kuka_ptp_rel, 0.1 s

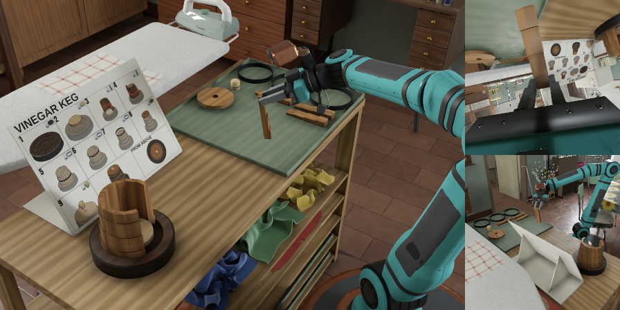R joints 32 -21 129 70 61 -95, 539 -81 185, 75 50 -43, -54 84 5, 25. Camera -172 965 938, 49 -63 -60, -79 -62 0

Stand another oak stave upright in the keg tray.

PTP_REL {A1 0.56, A2 0.00, A3 2.03, A4 2.71, A5 1.17, A6 -3.92}
GRIP(14.2)
